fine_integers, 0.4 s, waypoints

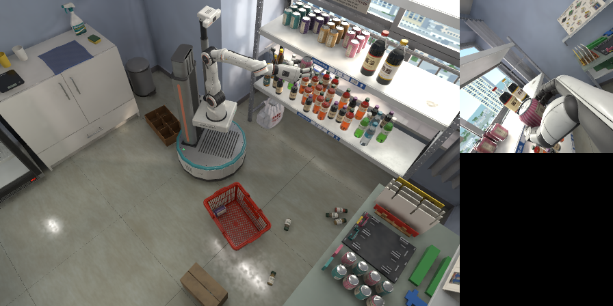R 648 -8 1222, 54 83 -17, 84 -54 -1, 59, tips 22 26 177, 34 105 178, 9 106 178, -14 61 80, -31 59 72. Base. Camera 617 -1547 2333, -16 57 -81, 96 28 1
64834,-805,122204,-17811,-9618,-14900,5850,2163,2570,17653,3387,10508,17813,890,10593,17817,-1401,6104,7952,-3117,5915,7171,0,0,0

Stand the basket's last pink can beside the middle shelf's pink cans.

64786,-875,122284,-17799,-9615,-14911,4358,2429,5719,17026,3232,8894,17513,834,8850,17321,-1418,6134,7924,-3063,5916,7168,5455,8924,174
